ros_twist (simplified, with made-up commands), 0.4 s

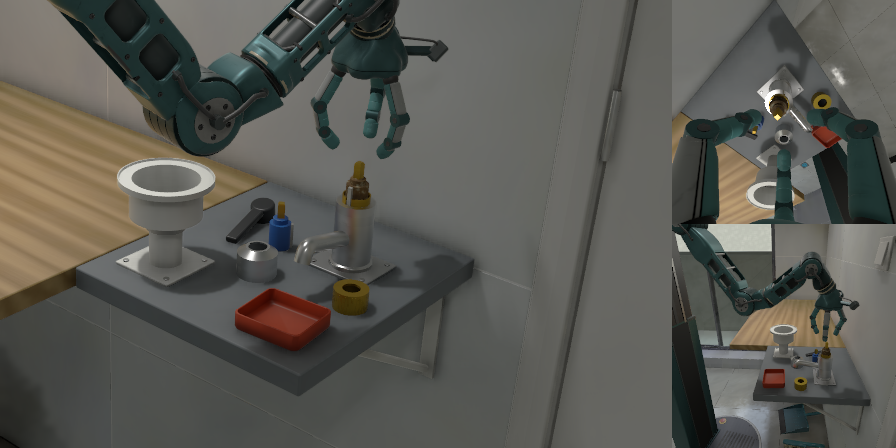R 577 1 1074, -1 0 -100, -86 -50 0, 61, tips 0 -39 152, 34 20 152, -33 19 152. Base. Camera -416 -964 1606, 64 64 -43, 73 -68 8

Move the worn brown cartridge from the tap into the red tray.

twist: {linear: {x: 0.011, y: 0.015, z: -0.131}, angular: {x: 0.00, y: 0.00, z: 0.00}}
gripper: {position: 0.061}
thumb: {thumb_x: 0.000, thumb_y: 0.000, thumb_z: 0.000}
index: {index_x: 0.000, index_y: 0.000, index_z: 0.000}
middle: {middle_x: 0.000, middle_y: 0.000, middle_z: 0.000}
cmd_vel: {linear: {x: 0.000, y: 0.000}, angular: {z: 0.000}}
